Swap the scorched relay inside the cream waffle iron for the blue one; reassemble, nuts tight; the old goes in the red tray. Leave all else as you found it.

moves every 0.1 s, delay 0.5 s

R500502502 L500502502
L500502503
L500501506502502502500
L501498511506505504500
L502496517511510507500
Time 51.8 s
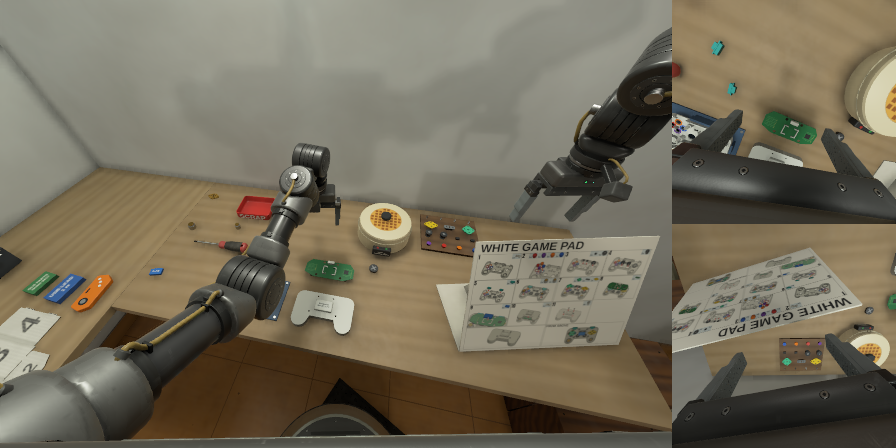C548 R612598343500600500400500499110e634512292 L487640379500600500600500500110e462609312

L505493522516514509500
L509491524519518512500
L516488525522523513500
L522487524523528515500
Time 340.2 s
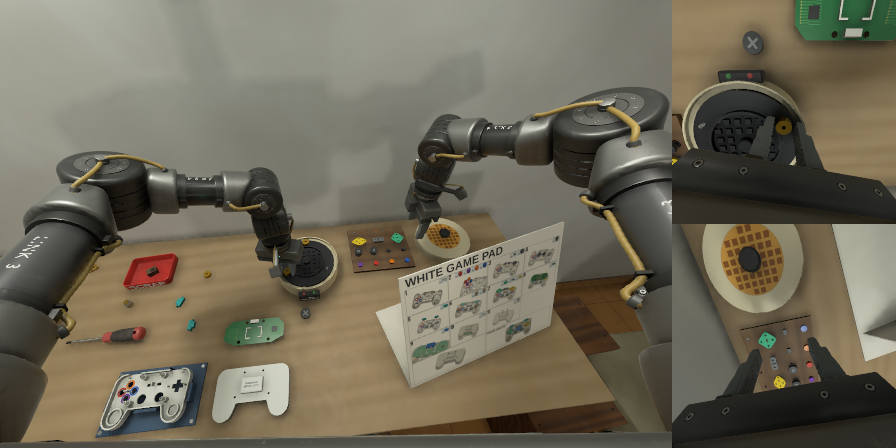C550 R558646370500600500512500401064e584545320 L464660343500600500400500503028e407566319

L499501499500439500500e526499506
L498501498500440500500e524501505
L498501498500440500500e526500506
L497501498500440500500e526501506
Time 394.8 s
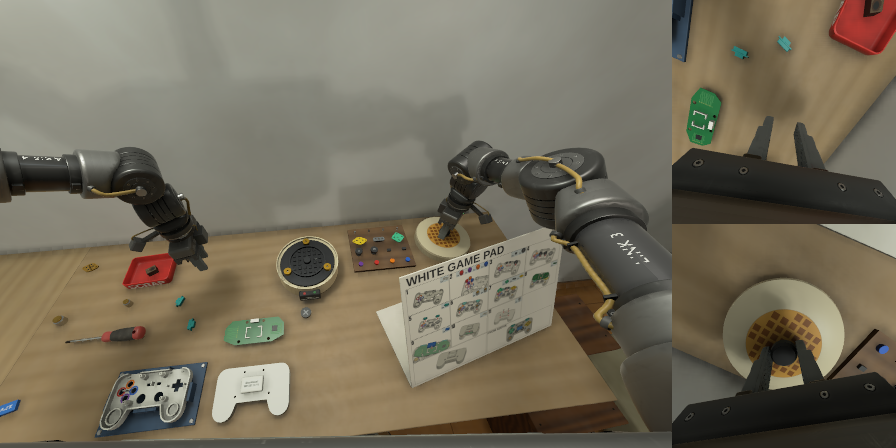C550 R589666380500600499436499423033e585566319 L410645342500600500470500595030e369543300

R497490484499500500500
R494482483498500501500e491505502
R492476482498499501500e492503502
R485468482498498500500e493495503
R479462481
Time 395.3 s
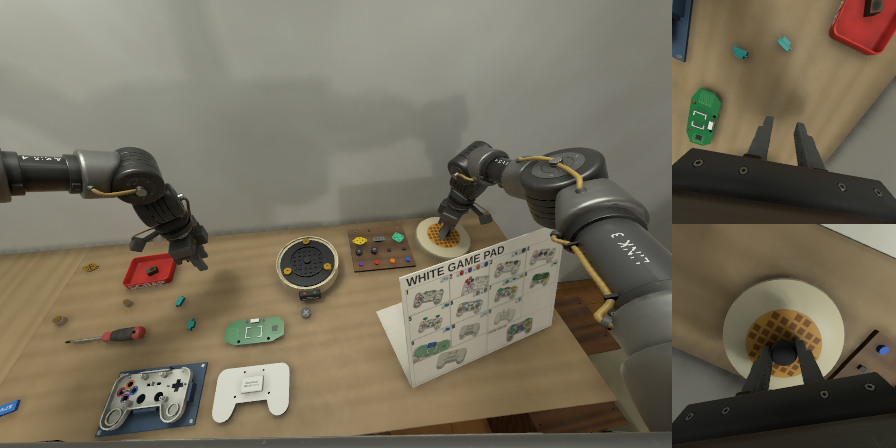C550 R589666380500600499436499423033e585566319 L410645342500600500470500595030e369543300

R462463478
R449468477498498501500
R436480476499498500500
R432490476 L497502499
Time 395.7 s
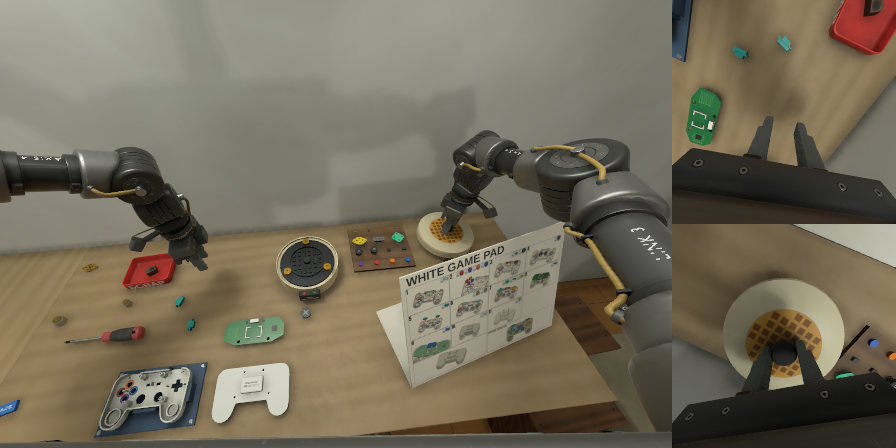C550 R589659380500600500436500424033e589561319 L410645342500600500470500595030e369543300

R429498477e465504511
R433499480e463503510
R434500481500499500500e463505509
R434499481e461504508
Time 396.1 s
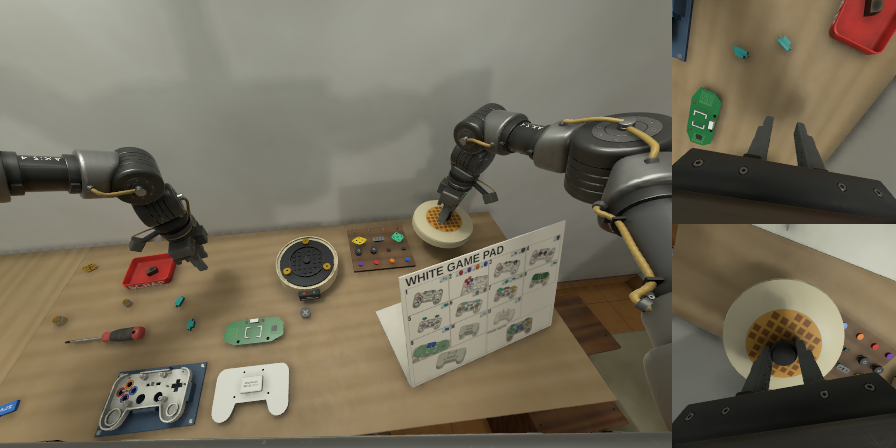C550 R579643378500600501435501424033e592551318 L410645342500600500470500595030e369543300

R435499481e458501507
R434498481e455503505
R434499481e454506503
R433500480500499500500e454509501
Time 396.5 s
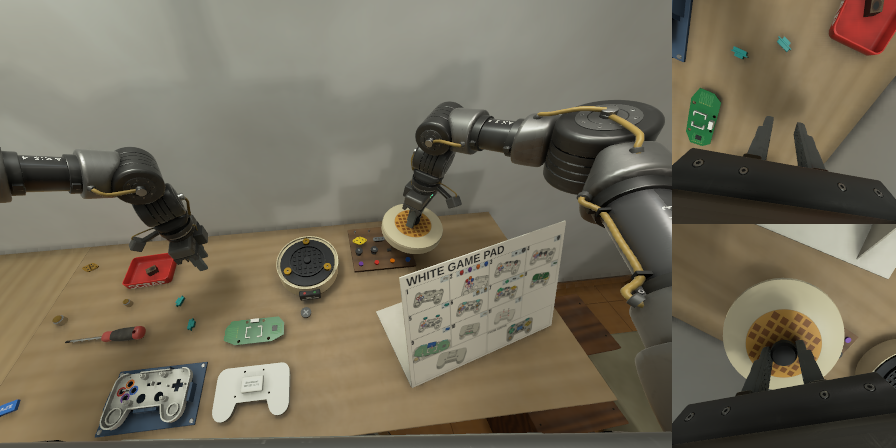C550 R554641371501600500437500423033e583548321 L410645342500600500470500595030e369543300

R434499481e453509498
R435500481e451511495
R438499482e451509493
R443501483500499501500e454508490
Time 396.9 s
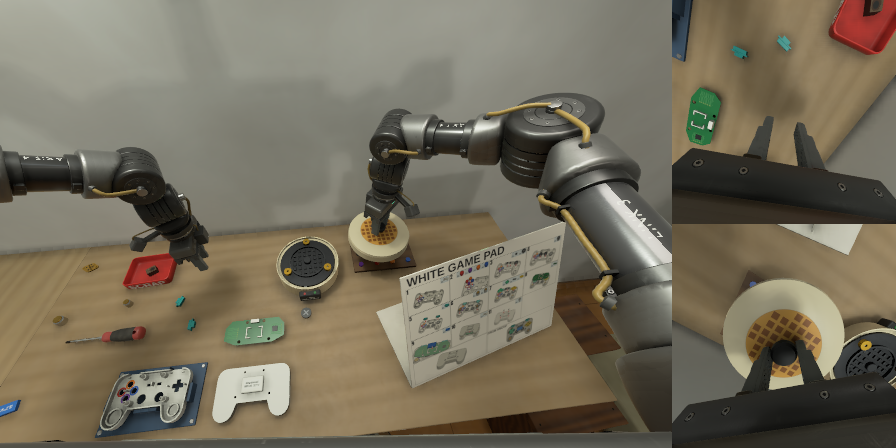C550 R528641365501600501437501422033e566548323 L411645342500600500470500595030e370543300

R454504486e462509490
R466512489e470510491
R480512489e478516492
R491513493e486515495
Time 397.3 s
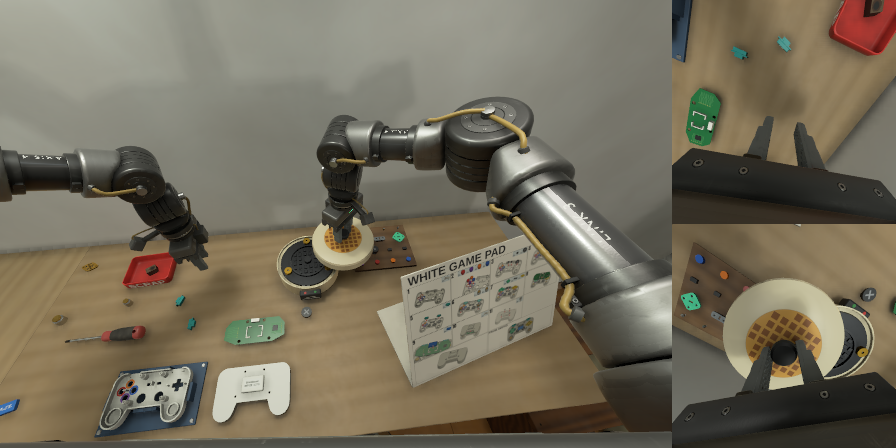C550 R502640359501600501438501422033e546549323 L411645342500600500470500595030e371542300

R498513497e493513498
Re497507499
hold
L500502501
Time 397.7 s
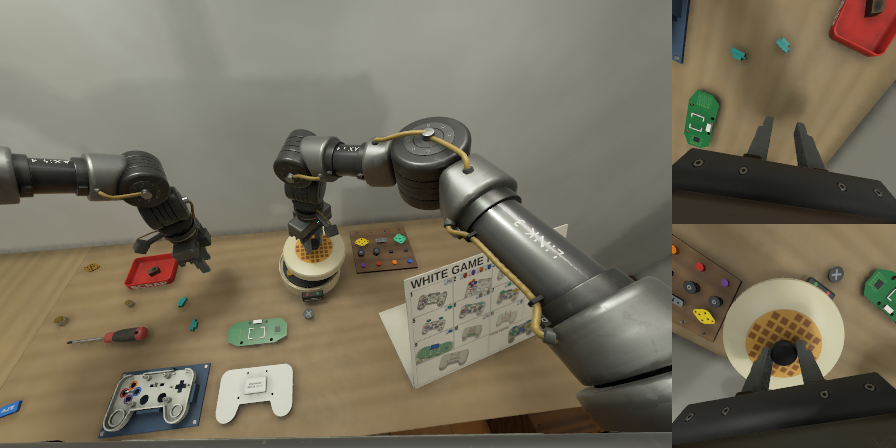C550 R484644353500600500439500421033e531554317 L413648342501600500470500595030e374543301

R502501498
hold
hold
R499500495500500499500
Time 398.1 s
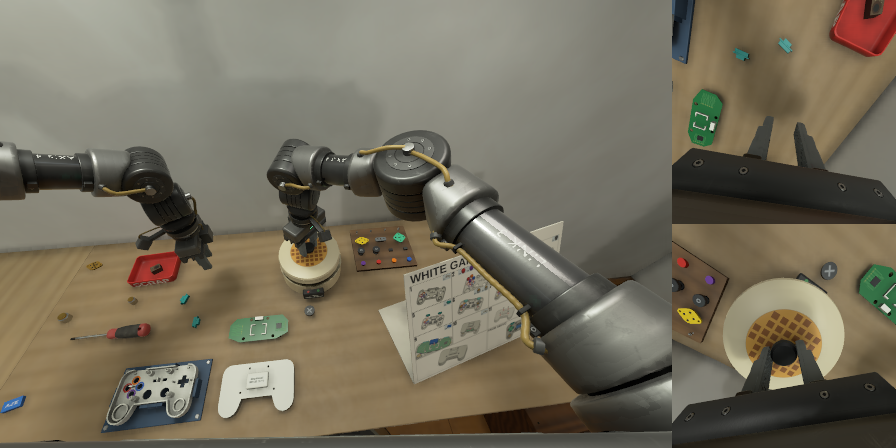C549 R482648356500600501439501421033e528558320 L414646345500600501470500595030e377544306

R498502495 L496501497
R497504495
R497505495
R498505495
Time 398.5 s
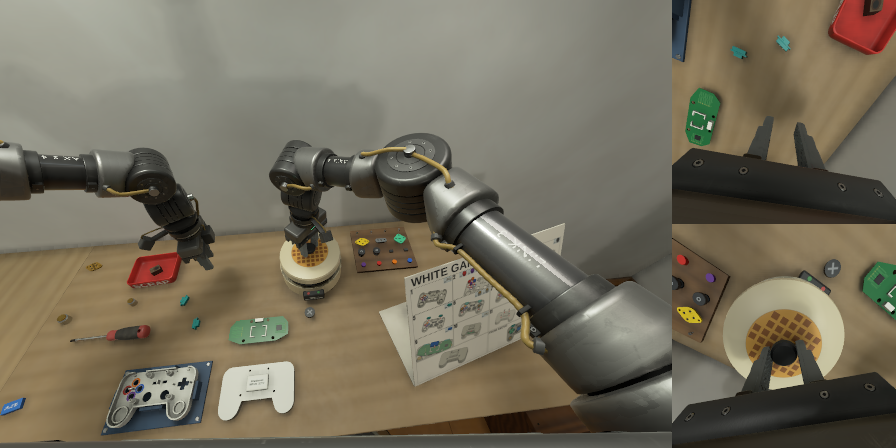C549 R483649355499600500439500421033e528559318 L415647344500600500470500595030e377544304

R499505496
R502505497 L500500498
R502506498
R502506498 L500501500
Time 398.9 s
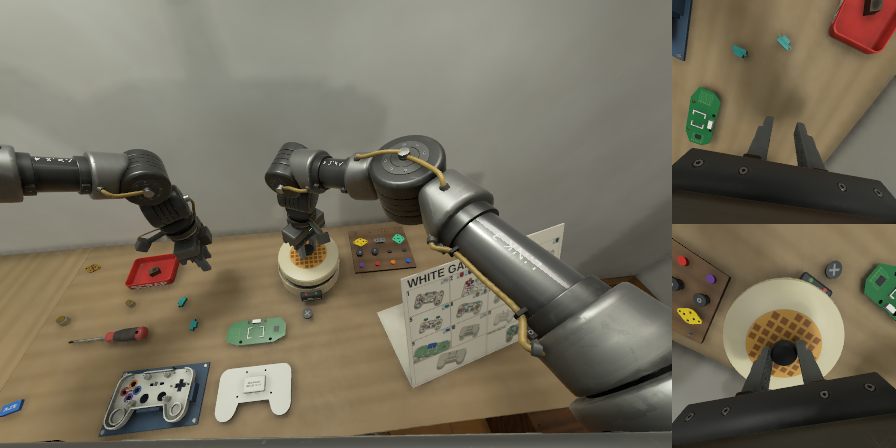C550 R480650353500600500439500421033e523559316 L412647343500600500470500595030e372544302

R502506498
R502506498
R502506498
R501504497501499499500
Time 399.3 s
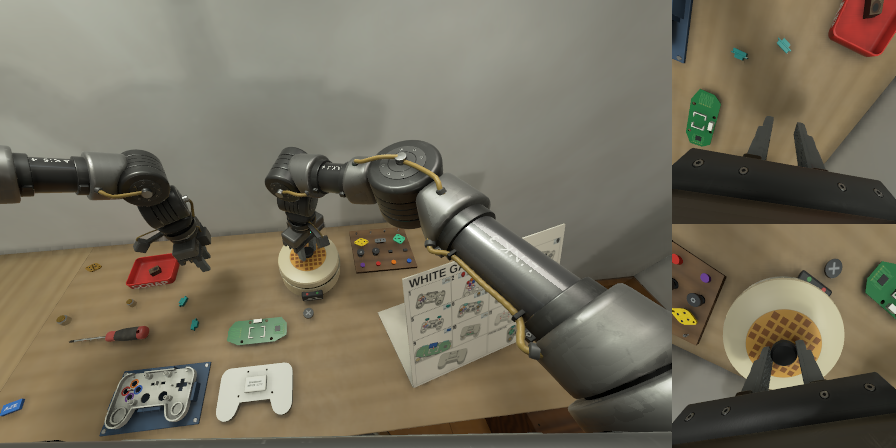C549 R481652353500600500439501421033e525561316 L413647343501600500470500595030e373544302

hold
hold
hold
R500499497500501499500
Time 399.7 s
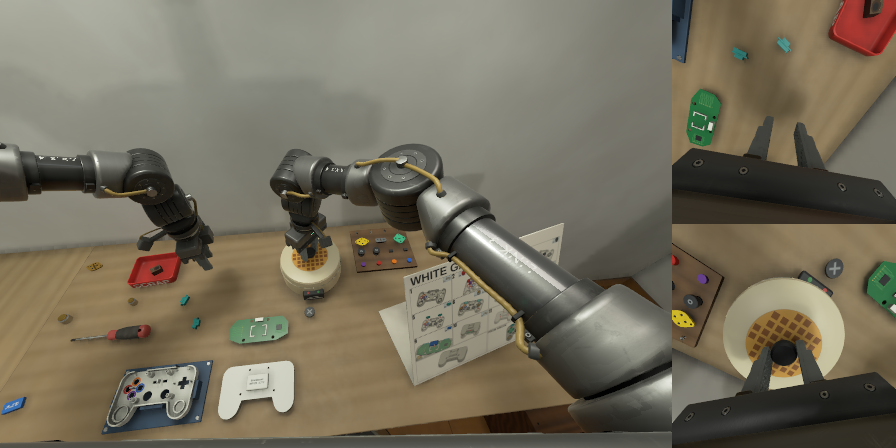C549 R482654355500600500438500421033e527562318 L414647344500600500470500595030e376544305

hold
hold
R500499496500499499527
R500500496500499500500
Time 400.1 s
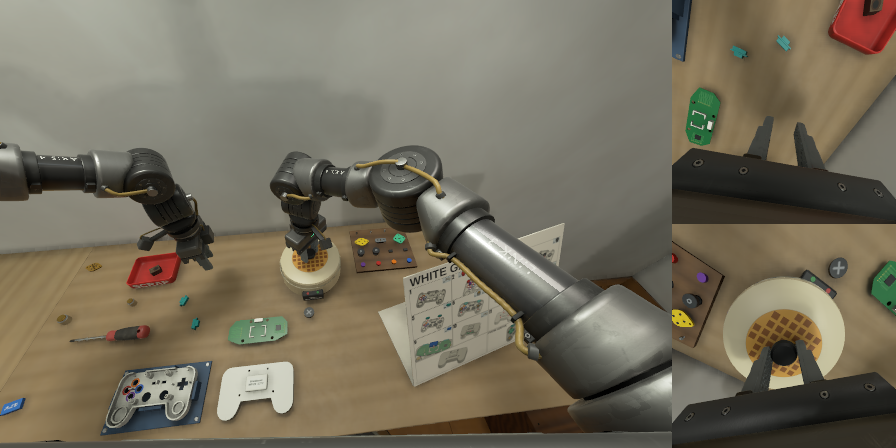C549 R482655354500600501439500421033e526563317 L414647344500600500470500595030e375544304

hold
R500501497500501500518
R500496498
R501490498
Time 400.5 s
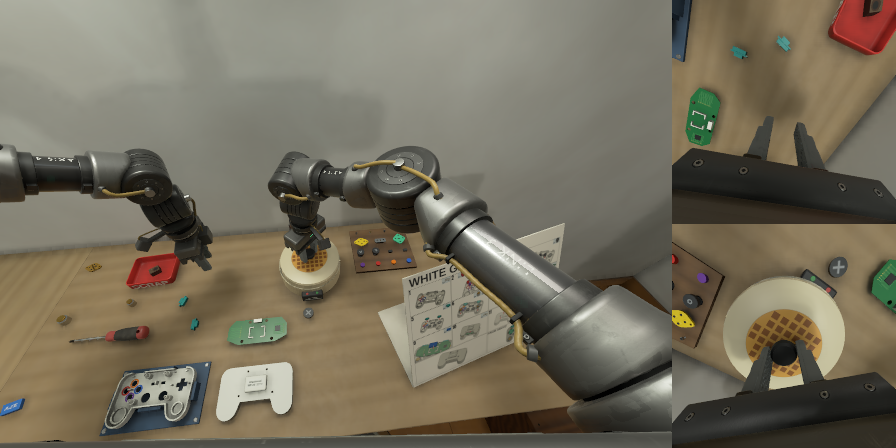C549 R481655354500600500438501421033e524563316 L413647343500600500470500595030e374544303

R501483498
R502479498
R505473497
R511470496e518472508
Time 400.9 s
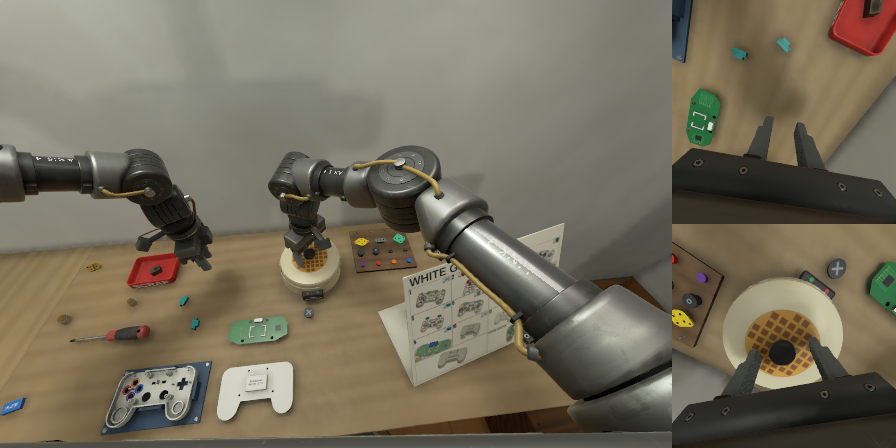C549 R481655354500600501439501421069e525563317 L413647344500600500470500595030e375544304

R522474495e530471511
R533481493e541476512
R544490491e550481512
R549494490
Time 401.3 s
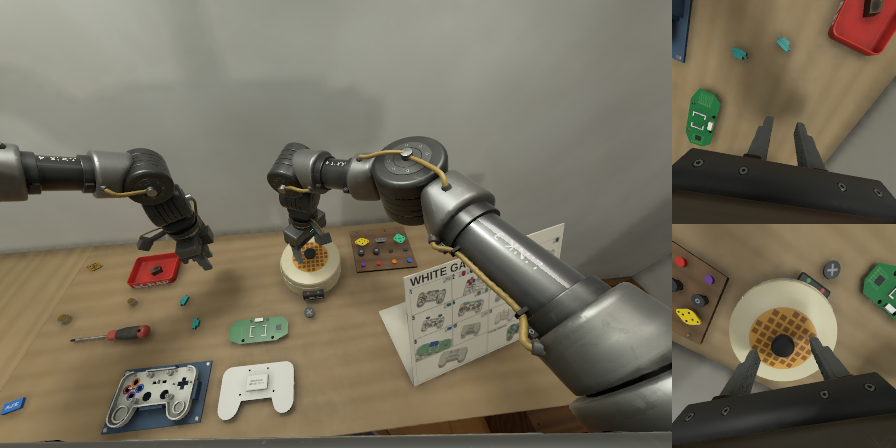C549 R482649354500600501438501421069e527559318 L414647344500600500470500595030e376544304

R547497491
R540498491
R529499493
R518498494
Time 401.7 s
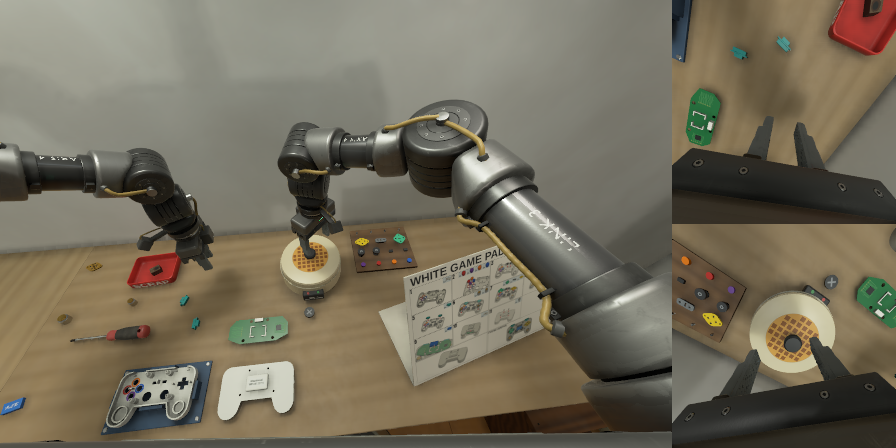C549 R490638353500600501438501421069e539548322 L414647344500600500470500595030e376544304

R507498495
hold
hold
hold
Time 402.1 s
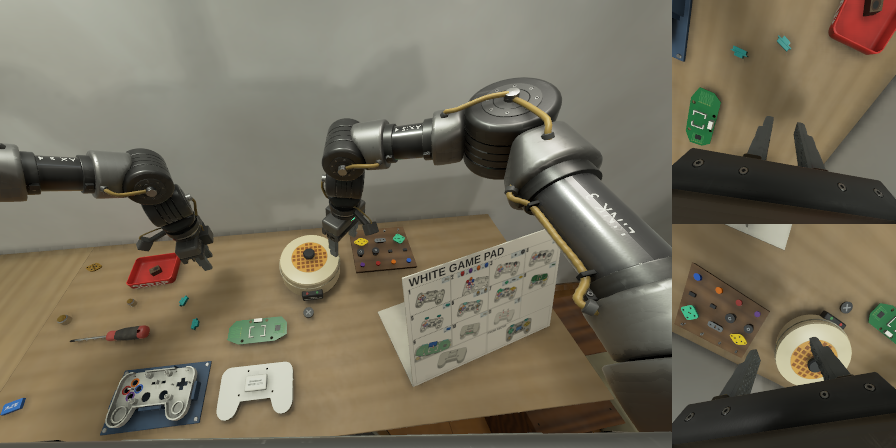C549 R508637350500600501438501421069e557543325 L413647344500600500470500595030e374544304

hold
hold
hold
hold
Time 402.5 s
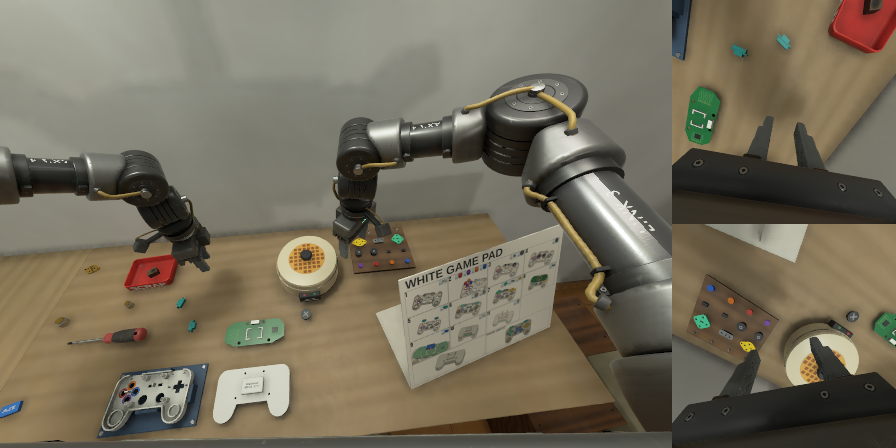C550 R511636347500600500438500421069e558542323 L410647342500600500470500595030e369544300

hold
L501501500
hold
hold
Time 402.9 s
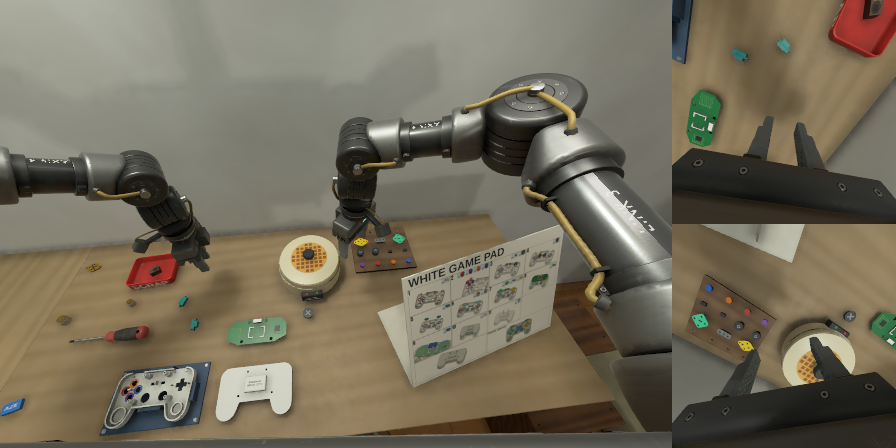C549 R512635348501600501439501421069e561542324 L412647343501600500470500595030e373544302

hold
hold
hold
hold
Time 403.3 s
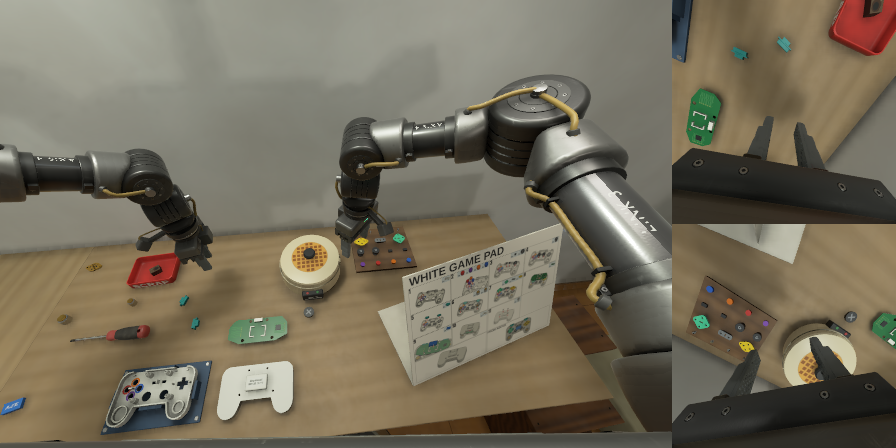C549 R514636349500600500438501421069e563543325 L413647344500600500470500595030e375544304

hold
hold
hold
hold
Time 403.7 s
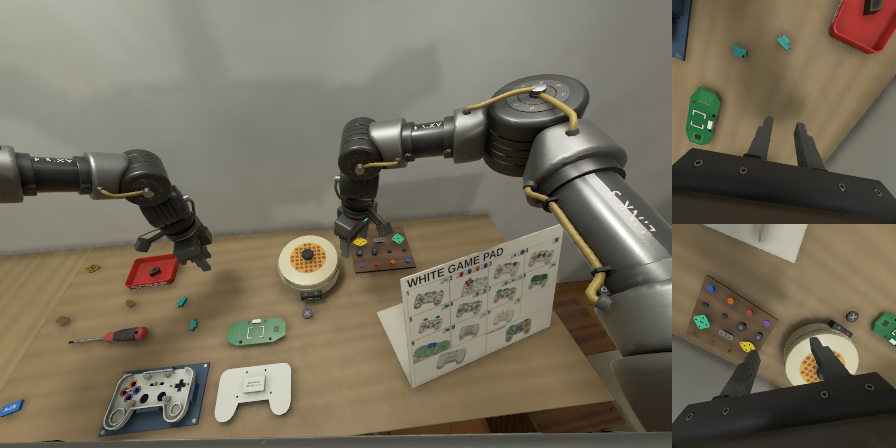C550 R512636348500600500438500421069e560542323 L412647343500600500470500595030e372544302

hold
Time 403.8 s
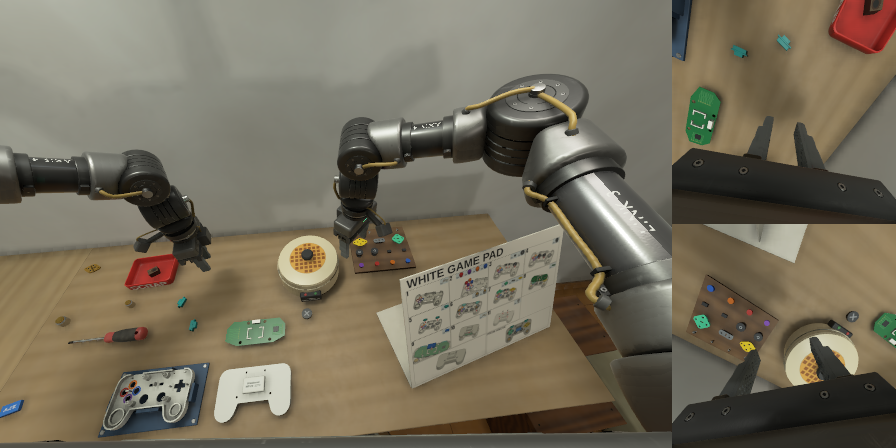C550 R512636348500600500438500421069e560542323 L411647342500600500470500595030e371544301

hold
R501502499
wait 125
L499501499
hold
hold
hold
hold
hold
R499500498
done
